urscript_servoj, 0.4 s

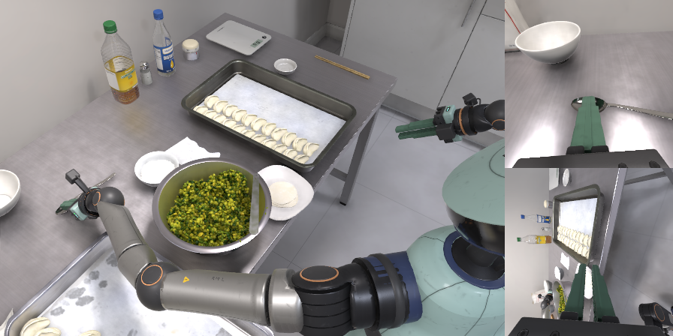R joints 74 62 -60 120 -95 56 98, 486 -132 948, 51 60 -62, -40 -47 -79, 10. L joints 49 65 -52 50 -145 39 56, 534 747 767, 50 63 -59, 78 -62 0, 0. Torso joints 209. Camera -215 414 1687, 65 -15 -75, -19 -98 3
servoj([1.2973, 1.0761, -1.0551, 2.0894, -1.6641, 0.9721, 1.7083]) # right
rq_move(223) # right
servoj([0.8637, 1.1381, -0.9112, 0.8749, -2.5229, 0.6832, 0.9744]) # left
rq_move(255) # left
set_torso([0.209])

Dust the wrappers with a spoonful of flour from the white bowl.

servoj([1.3000, 1.0708, -1.0563, 2.0872, -1.6671, 0.9763, 1.7118]) # right
servoj([0.7540, 1.2808, -0.9334, 0.9191, -2.0553, 0.4539, 0.5121]) # left
rq_move(253) # left
